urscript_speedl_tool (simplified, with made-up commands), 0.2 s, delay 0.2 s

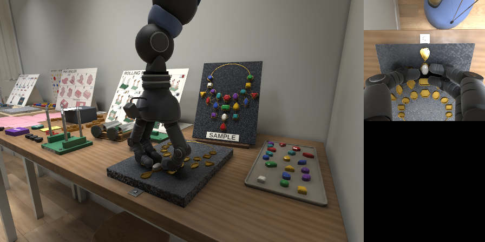R -54 200 404, 0 100 -1, -80 0 60, 17, tips 0 -21 158, 15 19 160, -15 19 160. Base. Camera 228, 0 23 97, 100 1 0

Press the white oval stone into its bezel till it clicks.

speedl(in_tool([0.013, 0.036, -0.047, -0.25, -0.03, 0.00]), a=5)
rq_move(226)
set_thumb([0.000, 0.000, 0.000])
set_index([0.000, 0.000, 0.000])
set_middle([0.000, 0.000, 0.000])
set_base([0.000, 0.000, 0.00])
